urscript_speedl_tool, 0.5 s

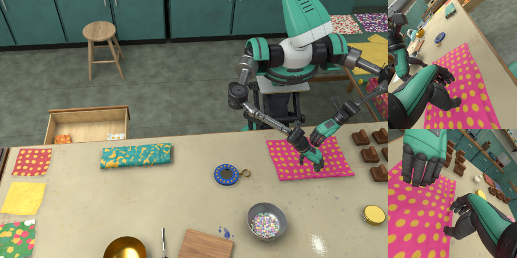R 550 1341 978, 0 100 1, 99 0 -16, 46, tips 15 17 125, 21 77 126, 4 77 125, -12 78 122, -28 79 109. L 630 1341 1127, 0 100 0, 94 0 35, 46, tips 15 -16 124, 21 -77 125, 4 -78 126, -12 -78 122, -27 -80 109. Base. Camera 2270, 1 75 66, 100 -1 0

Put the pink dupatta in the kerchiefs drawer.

speedl(in_tool([0.043, 0.077, 0.035, -0.02, 0.00, -0.47]), a=5) # right
rq_move(133) # right
set_thumb([0.000, 0.000, 0.000]) # right
set_index([0.000, 0.000, 0.000]) # right
set_middle([0.000, 0.000, 0.000]) # right
set_ring([0.000, 0.000, 0.000]) # right
set_little([0.000, 0.000, 0.000]) # right
speedl(in_tool([0.062, -0.071, 0.034, 0.01, -0.01, 0.46]), a=5) # left
rq_move(131) # left
set_thumb([0.000, 0.000, 0.000]) # left
set_index([0.000, 0.000, 0.000]) # left
set_middle([0.000, 0.000, 0.000]) # left
set_ring([0.000, 0.000, 0.000]) # left
set_little([0.000, 0.000, 0.000]) # left
set_base([0.000, 0.000, 0.000])
